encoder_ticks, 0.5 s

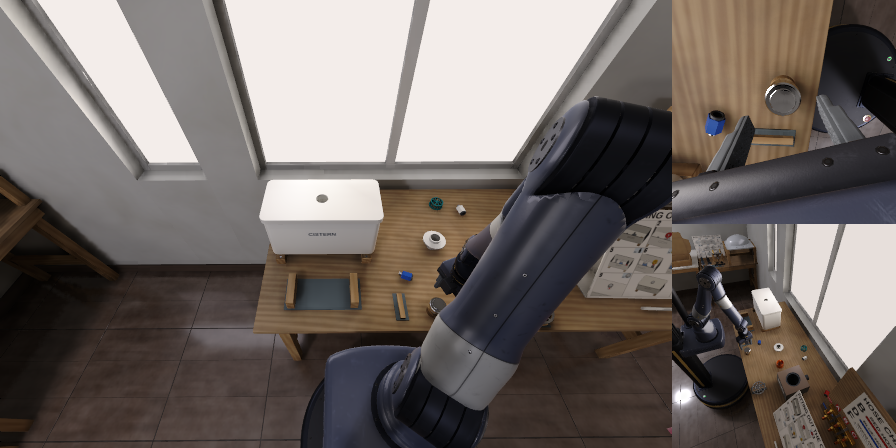R joints 32 35 120 0 26 -142, 315 -159 112, 0 0 -100, -94 -35 0, 71. Torso joints 532. Base. Camera 17 153 802, 63 0 -77, 0 -100 0
2411,2448,3408,2047,2338,428,71,532,0,0,2048

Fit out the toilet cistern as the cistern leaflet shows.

2398,2564,3401,2047,2228,442,71,532,0,0,2048
